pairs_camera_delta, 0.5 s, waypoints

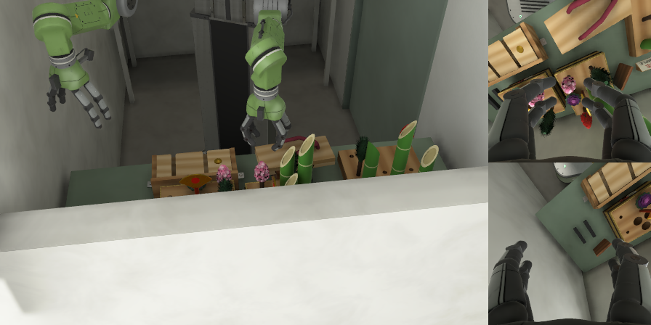R -418 -131 1408, 3 71 70, 88 31 -36, 126, tips 18 -74 147, 18 74 147, -18 74 147, -18 -74 147. L 56 -60 1446, 3 71 70, 95 21 -25, 42, tips 18 29 147, 18 -29 146, -18 -29 147, -18 29 147. Base. Camera 1188, -3 -71 -70

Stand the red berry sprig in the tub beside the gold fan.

R: position x=+0 y=+0 z=+0 rotation rx=+0.0 ry=+0.0 rz=+0.0 | L: position x=+171 y=-22 z=+23 rotation rx=+0.1 ry=-5.1 rz=-5.2 grip=+1 thumb thumb_x=+0 thumb_y=+1 thumb_z=+0 index index_x=+0 index_y=+0 index_z=+0 middle middle_x=+0 middle_y=+0 middle_z=+0 ring ring_x=+0 ring_y=+0 ring_z=+0 | base forward=+0 left=+0 turn_left=+0.0
